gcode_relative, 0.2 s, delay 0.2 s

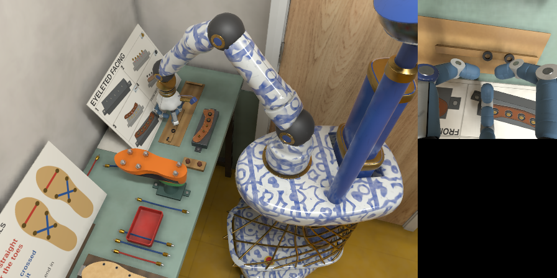R 440 -260 49, 0 -1 -100, 69 73 -1, 23, tips 0 -19 132, 17 10 133, -17 10 132. Base. Camera 328 662 1178, -1 -58 -81, -100 7 -3

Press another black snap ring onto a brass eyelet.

G91 G1 X-5.4 Y0.8 Z-9.0 A0.0 B0.0 C0.0 S22.9
